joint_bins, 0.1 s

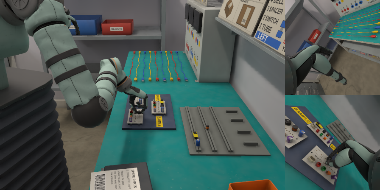R joints -10 30 -11 119 29 -118 125, 307 -384 39, 0 0 -100, 35 -94 0, 5, tips 12 26 105, 13 50 105, 6 36 61. L joints 49 12 -21 96 53 -123 78, 554 82 255, 0 0 -100, -100 0 0, 81, tips 13 10 103, 18 -89 104, 3 -89 105. Torso joints 308. Base. Camera -488 -741 511, 83 36 -42, 39 -92 -2

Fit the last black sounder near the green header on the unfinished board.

128 129 130 127 133 130 125 6 128 128 128 128 128 128 128 128 128 128 128 128 128 128 128 128 255 128 128 128 128 128 128 128 128 128 128 128 128 128
